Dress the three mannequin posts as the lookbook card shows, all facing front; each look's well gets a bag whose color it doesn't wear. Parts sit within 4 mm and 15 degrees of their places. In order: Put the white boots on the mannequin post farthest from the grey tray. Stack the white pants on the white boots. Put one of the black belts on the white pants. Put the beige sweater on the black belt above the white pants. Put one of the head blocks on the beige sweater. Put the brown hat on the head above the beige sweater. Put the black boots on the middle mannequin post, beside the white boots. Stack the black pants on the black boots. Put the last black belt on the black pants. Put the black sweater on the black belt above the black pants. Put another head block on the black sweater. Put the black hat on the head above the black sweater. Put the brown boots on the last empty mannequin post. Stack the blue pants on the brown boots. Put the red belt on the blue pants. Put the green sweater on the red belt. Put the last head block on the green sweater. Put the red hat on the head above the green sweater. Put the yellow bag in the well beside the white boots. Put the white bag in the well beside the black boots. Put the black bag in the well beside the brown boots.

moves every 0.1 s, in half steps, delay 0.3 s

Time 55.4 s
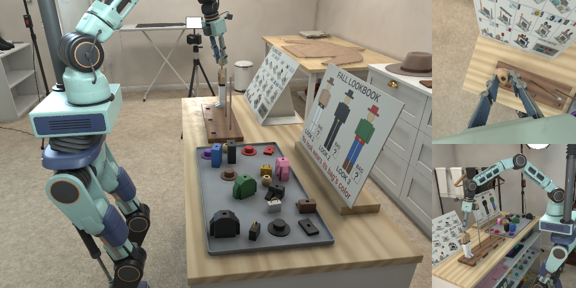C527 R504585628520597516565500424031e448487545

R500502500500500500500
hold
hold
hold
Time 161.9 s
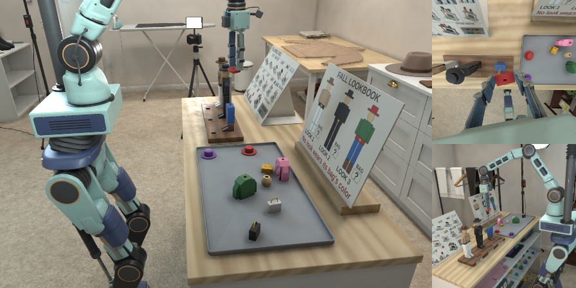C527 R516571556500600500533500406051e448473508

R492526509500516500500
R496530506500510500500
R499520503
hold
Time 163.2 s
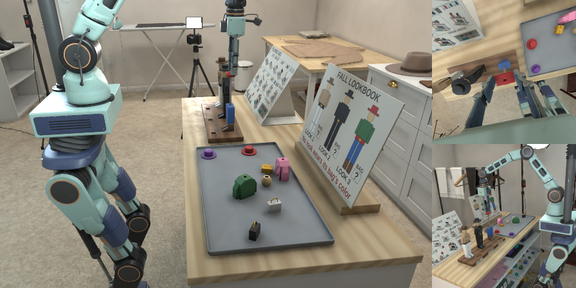C527 R514576560495600500510500401051e451475512

R503502501
R500506500499500503500
R500510500
R502510499
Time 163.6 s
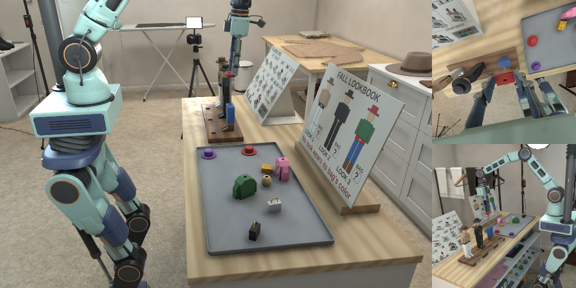C527 R515576560489599500510502401051e454478512

R500508500
hold
R500502500
hold
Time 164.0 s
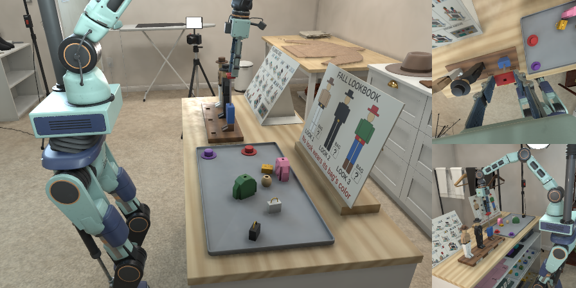C527 R515578560488599500510501401051e455479512

hold
R500514500
R500532500
R500554500
R500570500
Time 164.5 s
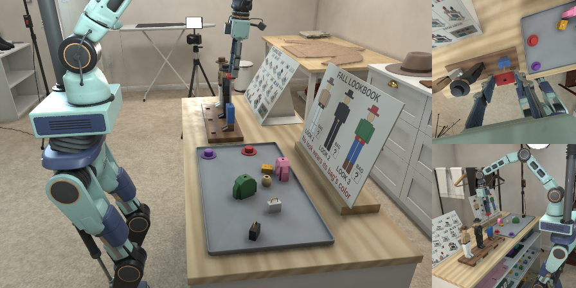C527 R515579560488599500510501401051e455479513

R500582500
R501582502
R500566500
R498550501502500499500
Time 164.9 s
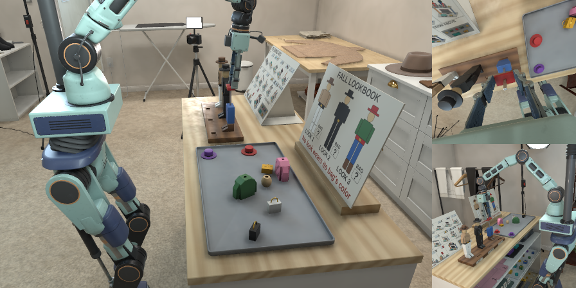C527 R515592560488599500510501401051e459482514

R500530500
R500520500500500500513
hold
hold
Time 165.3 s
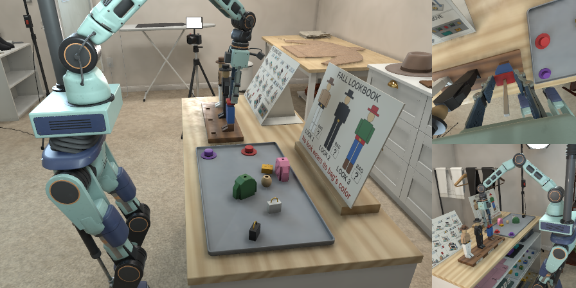C527 R514605560488599500510502401051e463487515

hold
hold
R500500500
hold
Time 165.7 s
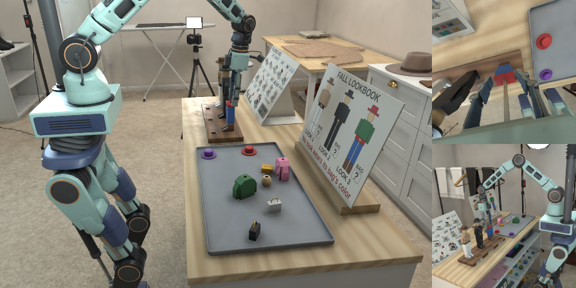C527 R514607560488599500510501401065e464488516

hold
R500486500
R500468500
R501442497
R501420496500498500481
R501404489
R501398483500498500500e467464477
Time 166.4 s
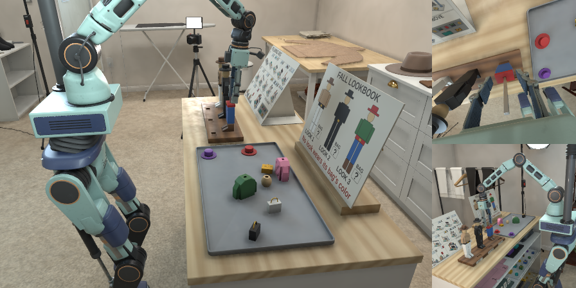C527 R515600560488599500510501401065e462485515

R500414475500498500500e470470474
R502436463500496500500
R502464444499494498500
R502486425499490498500
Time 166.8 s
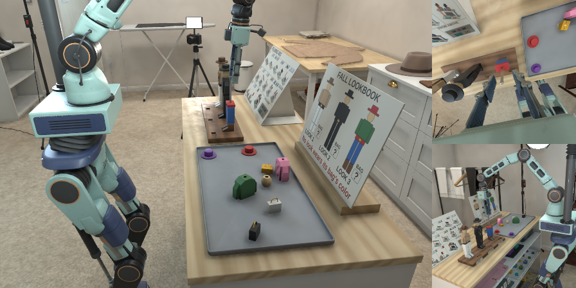C527 R515579556489599500512502401046e454477510

R502514406499488498500
R504536399499488498500
R503546396499488498500
R503548389499488496500
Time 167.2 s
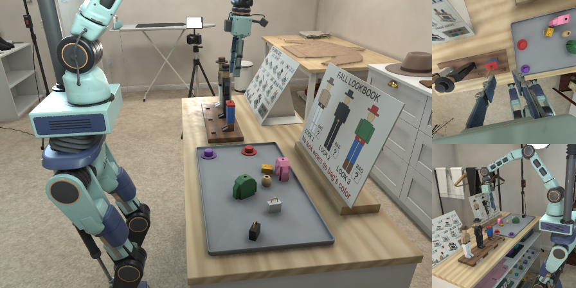C527 R515576540490600500519501402046e449473503

R504548387499488496500
R503548389501488496500
R504548391501488497500
R504548391499488496500e508512449
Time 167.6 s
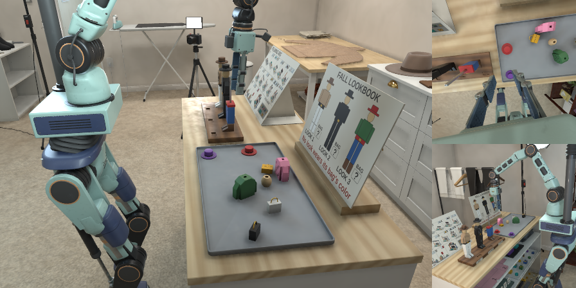C527 R516585520492600499527501404046e448472497

R504550391499488496500e508514449
R503550389501486496500
R503548389501486496500
R503550389499488496500
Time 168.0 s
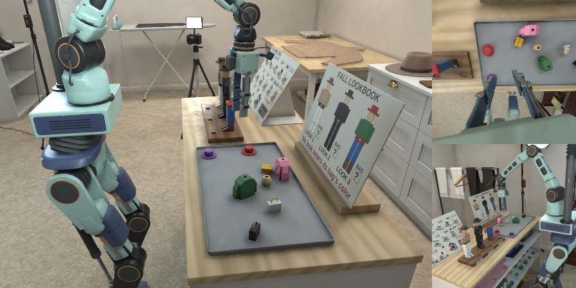C527 R516595496495600499535501407046e449474487

R504552393499488496500
R504552398501488497500
R503552408501490497500
R502552425499492496500
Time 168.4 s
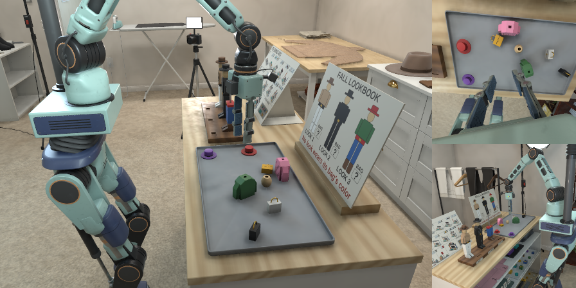C527 R517608470498600500546501411046e452480472

R501544453
R500530475499498498500
R501516489
hold
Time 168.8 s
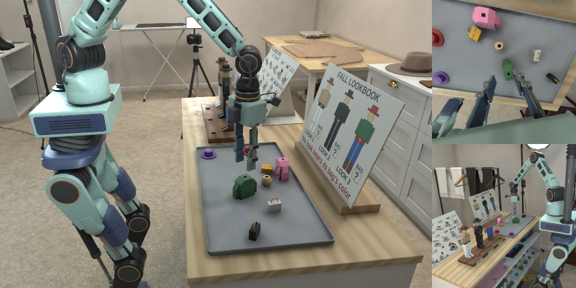C527 R517618454499600500551501414046e454486464

R500500500
hold
R500500500
R501510502
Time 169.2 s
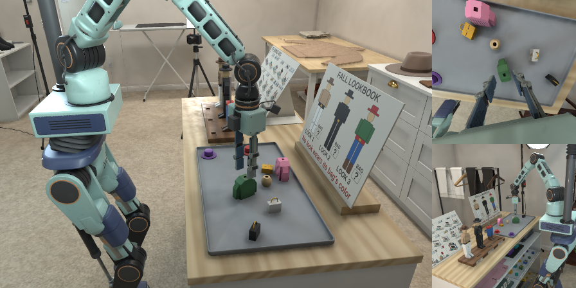C527 R517621452500600501552501414046e455489461

R501520502
R502528499
R502532499
R500530500
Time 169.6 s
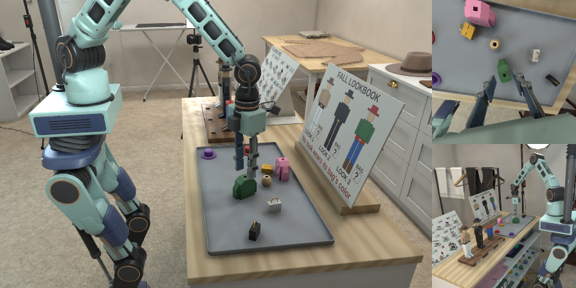C527 R517622453500600500552501414046e456489461

R501520502500500500477
hold
R498502501
hold
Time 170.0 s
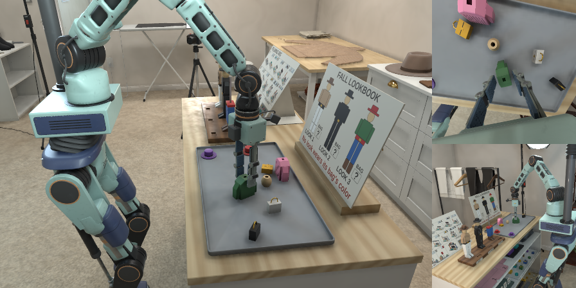C527 R518629452499600501551501414045e459494460

hold
hold
R500498500
R500484500
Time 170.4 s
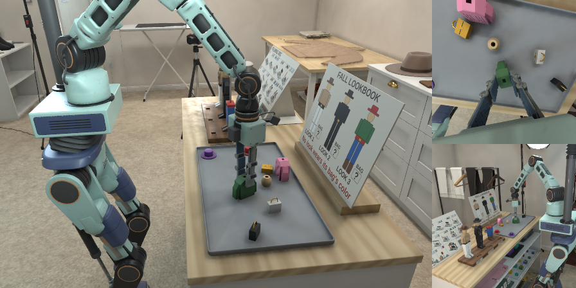C527 R518629453500600500552501414031e459494460

R500466500
R499446504500498500500
R500434513500496500500
R499436536500490500500e472464518
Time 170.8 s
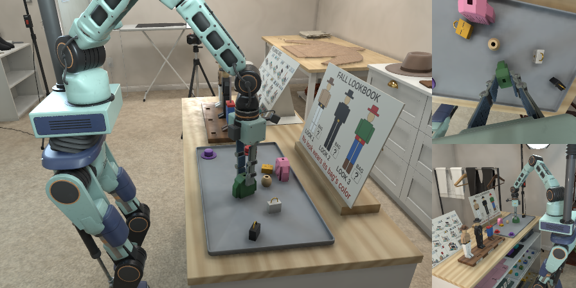C527 R517627452499600500552501414031e459493460

R498444562500482500500
R495446586500474500500
R492442602501468502500
R493438610501466502500
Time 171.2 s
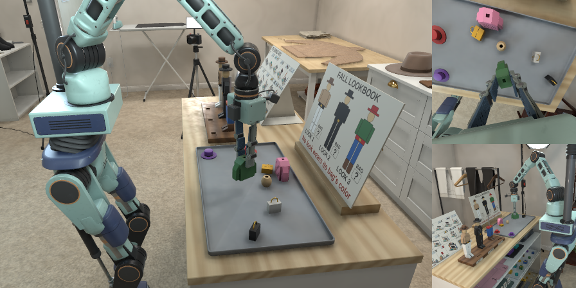C527 R517612460500600500558500419031e452483465

R495436611501466502500
R494440608500468500500
R494438609502468499500
R493438610503466501500
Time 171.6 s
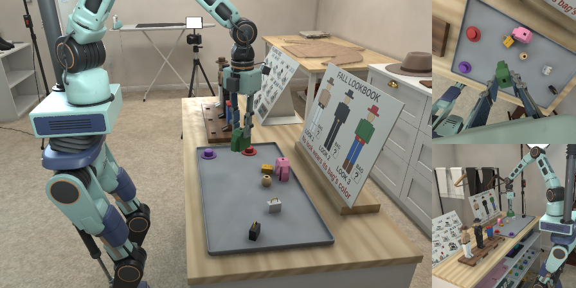C527 R516601480500600500574500433031e448477473

R494438609501466502500
R494438609500468500500
R494438609500468500500e494492527
R493438610503468501500
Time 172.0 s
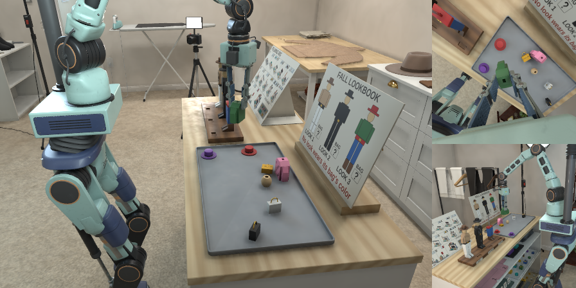C527 R515585506500600500590500456031e443470485

R494440608503468501500
R494442608500466500500
R494440609500466500500
R495450605500468500500
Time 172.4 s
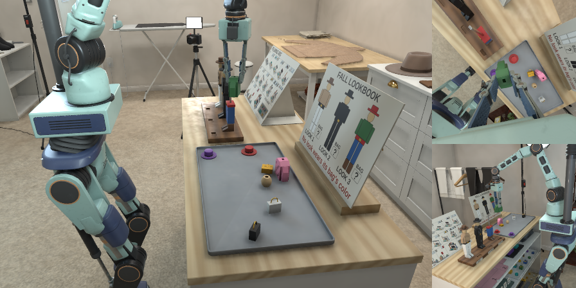C527 R514573527499600500597500476031e442469489

R496464594502472499500
R496488571502480499500
R497508547502486499500
R498524526502492499500
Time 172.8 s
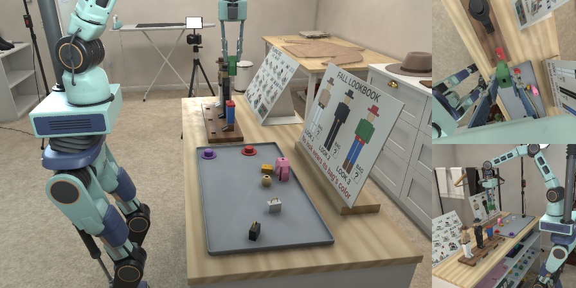C527 R512561553500600499600500503031e446471499

R499528511
R499520503
R500508500500500500500
hold
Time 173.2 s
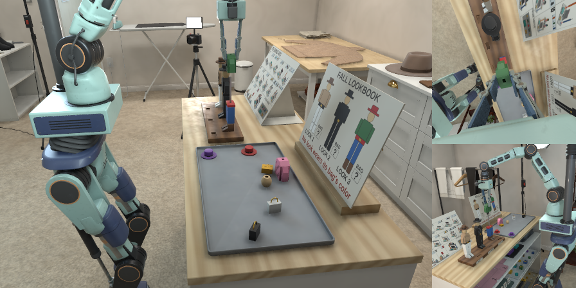C527 R512564560500600500599500510031e449473501

hold
R499506503499500503500
R499512504
R499516504
R500514500
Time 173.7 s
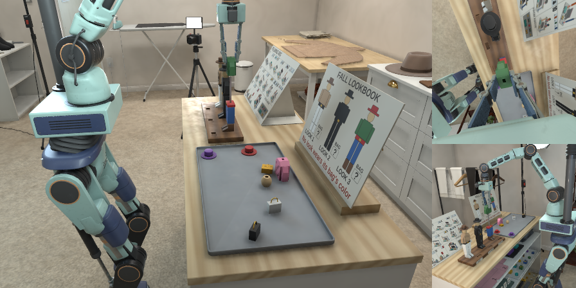C527 R512566560500600500599500510031e450473502

R500518500
R500530500
R500550500
R500564500
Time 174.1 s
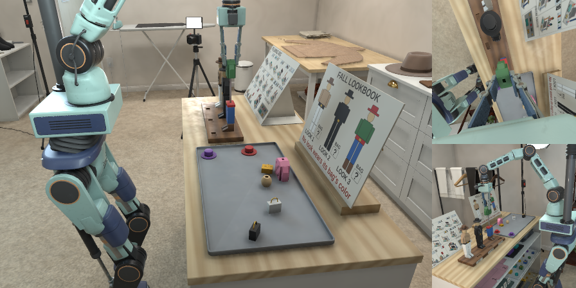C527 R512569560499600499599501510031e452475502

R500574500e529524499
R500576500
R500562500
R498542501
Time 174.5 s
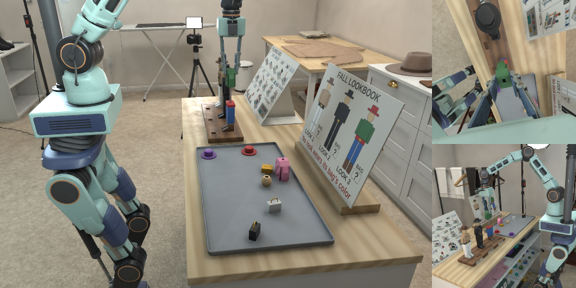C527 R512581560499600499599501510031e457479503

R498528501
R501518502500500500513
hold
hold
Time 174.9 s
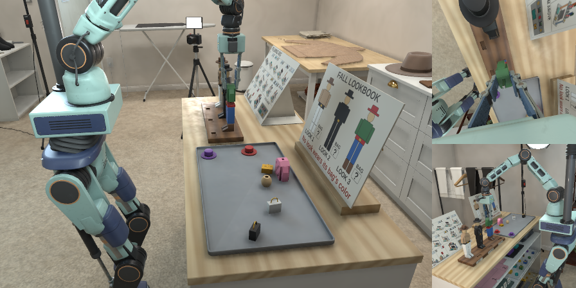C527 R512593560499600499599501510031e460482503

hold
R499500498
hold
hold
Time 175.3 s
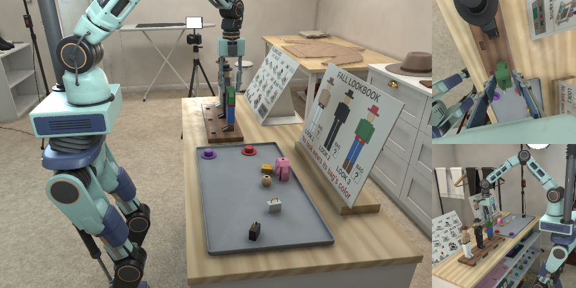C527 R512595561499600499599501510044e461483504

hold
R500484500
R501468497500500500503
R503458484500506500503
R509462465500512500500
R516474442500522500500
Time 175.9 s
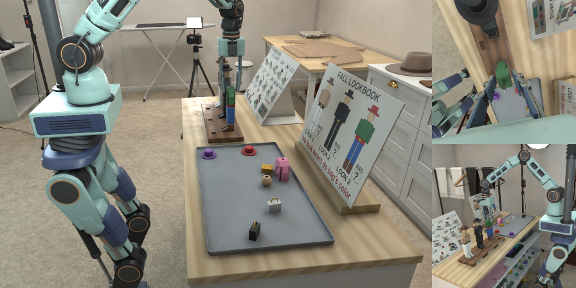C527 R512593560499600499599502510044e460481503

R520492422500530500500
R525516403500536500500
R526536396500538500500
R527548392500540500500
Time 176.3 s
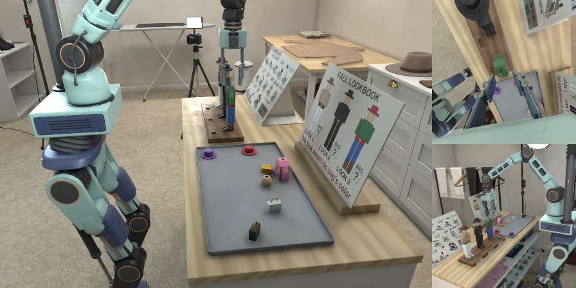C527 R513586553499600499600501501047e456478500

R526550390500540500500
R527550385500540500500
R528550389500540500500e515520457
R528552387497542499500e519526456
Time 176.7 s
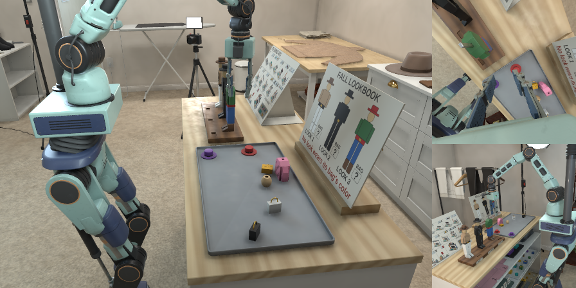C527 R519593531499600500596501473047e455478492

R528552389497542499500e518528460
R528550389499540498500e520530464
R528548389499540498500e521534463
R527552385498542501500
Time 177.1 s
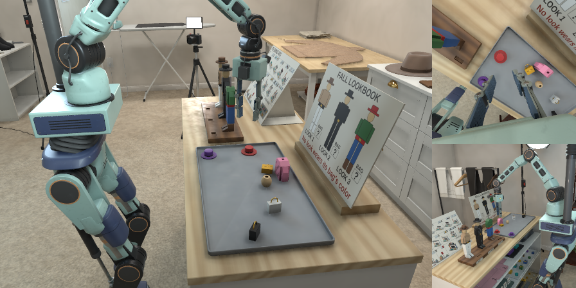C527 R525605504499600500581501442047e459484480

R526554394500538500500
R524556408499534498500
R519552424497528499500
R513544451497518499500
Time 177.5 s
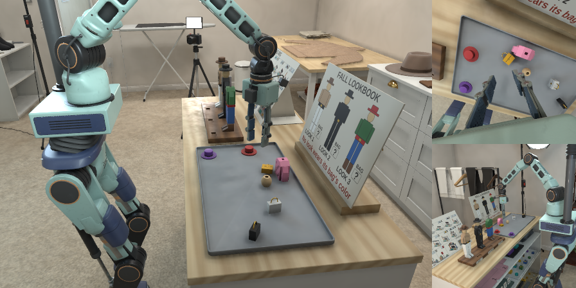C527 R531615482498600501562501422047e463490474

R508532474499510498500
R503516489
hold
R500500500
